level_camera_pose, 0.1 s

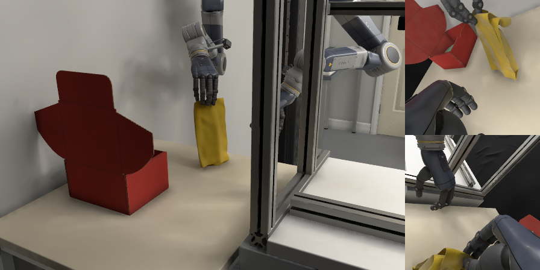R 17 333 1236, 2 99 -11, 25 -11 -96, 0, tips 14 37 125, 22 52 126, 4 51 126, -12 47 122, -28 49 110. L 186 415 1153, 0 100 0, 98 0 20, 39, tips 15 -20 124, 21 -74 125, 4 -74 125, -13 -75 122, -28 -76 109. Base. Camera 549, -1 34 94, 100 3 0
R504583559502599489525489404000t500500500i500500500m500500500r500500500l500500500 L546604538500600500598500520039t500500500i500500500m500500500r500500500l500500500 B500500500

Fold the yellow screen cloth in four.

R504583560501599488513488402000t501511497i499493497m500497498r500501500 Li500501500
